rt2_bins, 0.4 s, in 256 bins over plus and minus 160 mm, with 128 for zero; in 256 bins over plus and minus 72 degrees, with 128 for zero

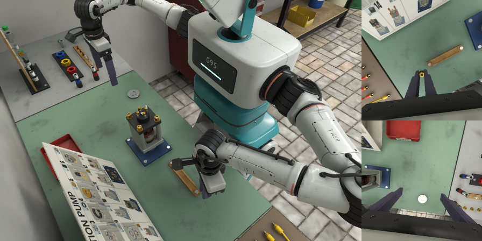R 378 -361 192, 0 1 -100, 4 -100 -1, 128. L 329 222 76, 0 0 -100, -30 -95 0, 14. Base. Camera 574 458 815, -36 -54 -76, -82 57 -1

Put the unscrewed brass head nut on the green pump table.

0 128 128 128 128 128 128 0 128 135 85 128 129 121 255 128 128 128
